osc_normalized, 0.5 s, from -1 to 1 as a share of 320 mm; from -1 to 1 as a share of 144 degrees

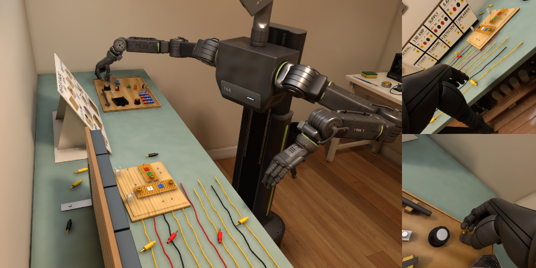R 260 -773 58, 0 0 -100, 81 -59 -1, 8, tips 12 29 104, 20 47 105, 6 52 105, -9 34 48, -18 34 43. L 378 360 117, 0 0 -100, -91 42 0, 81, tips 13 10 103, 18 -89 104, 3 -90 105, -11 -90 102, -24 -88 86. Base. Camera 1133 705 679, -66 -58 -48, -69 72 8

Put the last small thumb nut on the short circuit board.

[0.168, 0.415, 0.006, -0.001, -0.002, 0.136, 1.00, 0.002, 0.015, -0.007, 0.000, -0.003, -0.001, -0.002, -0.011, -0.004, 0.001, 0.003, -0.003, -0.001, 0.004, -0.003, 0.000, 0.001, 0.000, 0.000, 0.000, 0.000, -1.00, 0.000, 0.000, 0.000, 0.000, 0.000, 0.000, 0.000, 0.000, 0.000, 0.000, 0.000, 0.000, 0.000, 0.000, 0.000, 0.000, 0.000, 0.000]
